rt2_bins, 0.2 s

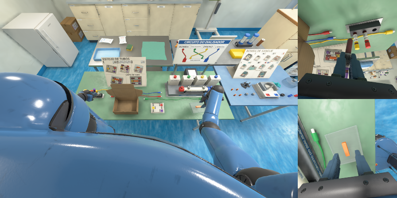R 598 -314 916, 0 0 -100, -95 -31 0, 40. L 373 607 984, 66 14 -74, 1 98 19, 15. Base. Camera 92 20 1714, 45 15 -88, 31 -95 0

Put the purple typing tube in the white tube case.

0 128 128 128 128 128 128 146 130 92 129 136 149 112 223 128 128 128
